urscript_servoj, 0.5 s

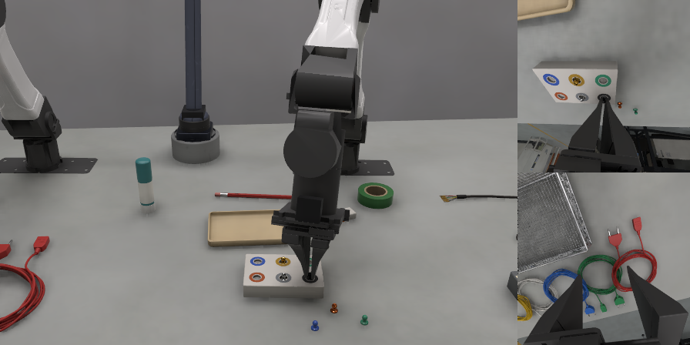R joints 0 29 70 85 88 1, 398 -296 116, -7 3 -100, 2 100 3, 75. L joints 13 19 102 39 90 0, 439 209 33, 33 -9 -94, 24 97 -1, 6. Camera 1018 147 474, -89 -1 -45, -2 100 0
servoj([-0.0063, 0.5020, 1.2280, 1.4806, 1.5367, 0.0160]) # right
rq_move(0) # right
servoj([0.2335, 0.3369, 1.7803, 0.6768, 1.5623, -0.0068]) # left
rq_move(236) # left

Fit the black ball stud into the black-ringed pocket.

servoj([0.2335, 0.3269, 1.7958, 0.6588, 1.5623, -0.0068]) # left
rq_move(185) # left
